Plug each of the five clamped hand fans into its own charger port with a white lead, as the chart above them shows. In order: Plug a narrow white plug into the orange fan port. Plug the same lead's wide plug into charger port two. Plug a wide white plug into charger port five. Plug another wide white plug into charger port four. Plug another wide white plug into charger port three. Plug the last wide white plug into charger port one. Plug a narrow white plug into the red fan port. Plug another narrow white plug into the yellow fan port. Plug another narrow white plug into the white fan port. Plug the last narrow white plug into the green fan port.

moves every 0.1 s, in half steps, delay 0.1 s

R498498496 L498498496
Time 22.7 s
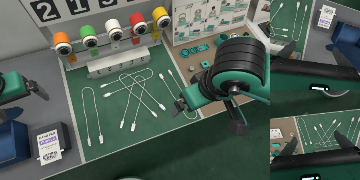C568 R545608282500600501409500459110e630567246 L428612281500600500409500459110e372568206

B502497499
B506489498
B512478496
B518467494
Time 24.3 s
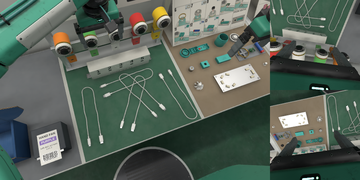C568 R595608331500600500406500465110e677567288 L479612338500600500406500465110e417568266

hold
hold
hold
L501500502
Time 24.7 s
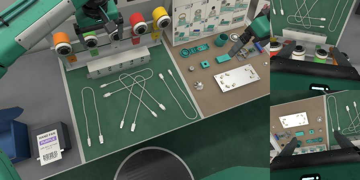C568 R595608330500600500406500465110e678567288 L478612338500600500406500465110e418568267

R499500498
R497504495e497506504 L497496495e503504501
R497510495e497514504 Le505508502
R498518496e497520504 L498496496e505512502
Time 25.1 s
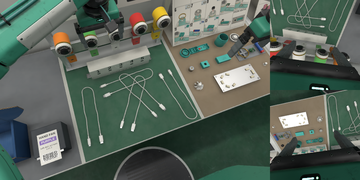C568 R595609330500600500406500465110e678568288 L478612338500600500406500465110e418569267

R499524498e497524504 Le508514503
R499528498e497530504 Le508518503
R498532496e497534504 Le508520503
R498536496e497536504 Le510520502
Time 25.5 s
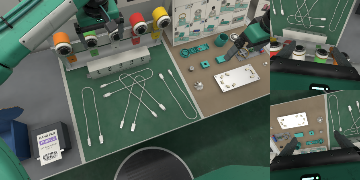C568 R595615330500600500406500465110e678574288 L478612338500600500406500465110e419572267

R498536496e497538504 Le510522502
R499536498e497540504 Le511522504
R499538498e497538504 Le511520504
R498538496e499536503 L499498498e510520502
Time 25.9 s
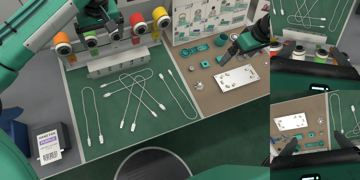C568 R595625330500600500406500465110e678585288 L478611338500600500406500465110e421577267

R498534496e498534501 Le510520502
R498530496e498534501 Le512520501
R499526498e497530504 Le510518502
R499522498e497522504 Le508514503
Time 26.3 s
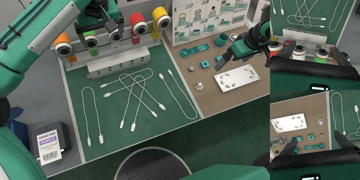C568 R595632330500600500406500465110e678591288 L478612338500600500406500465110e422580267

R498516496e499516503 L499500498e506510504
R498510496e499510503 Le505510502
hold
hold
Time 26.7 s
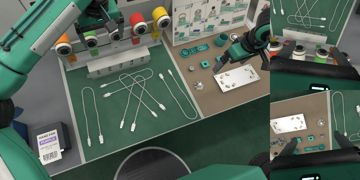C568 R595636330500600500406500465110e678595288 L478612338500600500406500465110e423582267

hold
hold
L494482483e495482489
L487464469e489456472
L481450452e481440456
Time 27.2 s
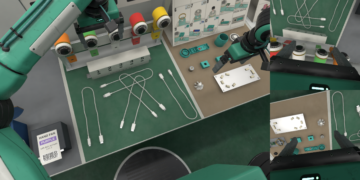C568 R595636330500600500406500465110e678595288 L478610337500600500406500465110e423580266

L476446438e474450451
L474450428e467458445
R499498498 L470464421e462462436
L468478416e455478435
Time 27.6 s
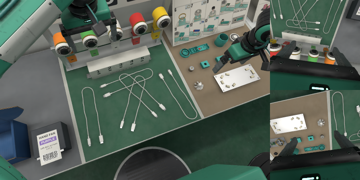C568 R595635330500600500406500465110e678595288 L473599322500600501406500465110e414566250

L469488413e451498441
L472494420e457506448
L475498430e464506453
L480500445
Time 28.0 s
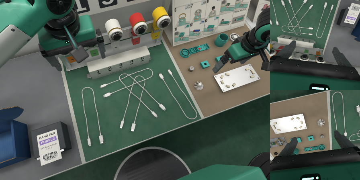C568 R595635330500600500406500465110e678595288 L466597305500600501406500465110e404566237

L484498459
L491498478
hold
L501500497
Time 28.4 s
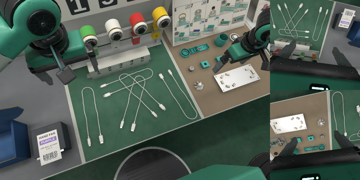C568 R595635330500600500406500465110e678595288 L464597298500600501406500465110e401567233

hold
hold
L498498496
L497498495
L497496495
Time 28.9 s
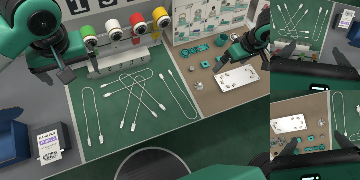C568 R595635330500600500406500465110e678595288 L464597298500600500406500465110e401567233

hold
L498498496
hold
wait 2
L498500501502500499500
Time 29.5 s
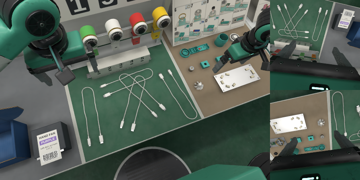C568 R595635330500600500406500465110e678595288 L464596297500600500406500465110e401567233

L496502511507498496500
L494504521513498496500
L489506528518498496500
L487506537524498495500
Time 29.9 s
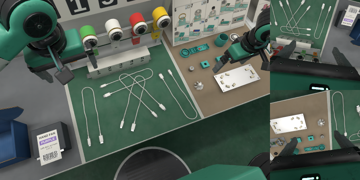C568 R595635330500600500406500465110e678595288 L463597301502600507407505465110e400568233

L485506547530496492500
L482502553534496492500e481520485
L474498561539498492500e480522481
L470492566544500494500e480526481
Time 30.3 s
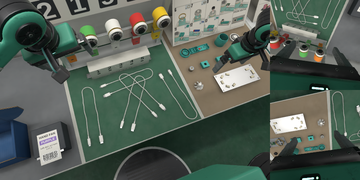C568 R595635330500600500406500465110e678595288 L459598313507595530408518465110e397572230

L464486569549500496500e475532477
L461476570554500496500e473536473
L457466568559502498500e473538468
L452454561563506502500
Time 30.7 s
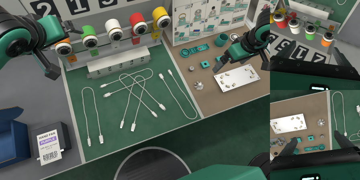C568 R595636330500600500406500465110e678595288 L450593330510573567409533477110e390581223

L449444551565508506500
L452436539565510510500
L456430524567512514500e476540456
L461426508568516520500e478538451
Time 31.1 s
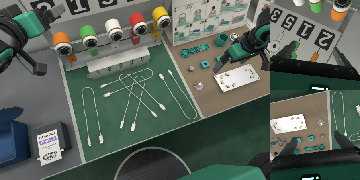C568 R595635330500600500406500465110e678595288 L441582339512540591406533497110e386588217

L467428487568518534500e480542450
L471440468567518556500e482542444
L476460451566516581500e485536436
L486478440564512600500
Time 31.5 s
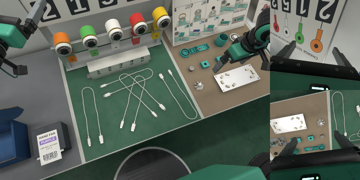C568 R595635330500600500406500465110e678595288 L433568336519497598402494519110e381596205

L500496431559510607500
L511514428554508607500
L520530423554510607500
L526550421550512607500
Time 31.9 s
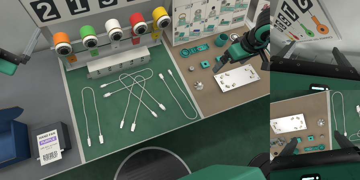C568 R595635330500600500406500465110e678595288 L434570321538478590441419505110e379603189

L528568420546512604500
L528582422543514601500
L525594423538518600500
L519602424533520595500
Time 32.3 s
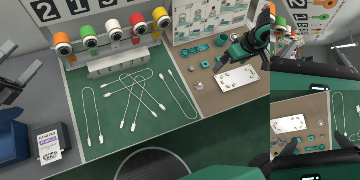C568 R595635330500600500406500465110e678595288 L440586304561489579516405475110e380608175

L511608426530522590500
L504608427525524583500
L495606431520524577500
L490600434515526571500
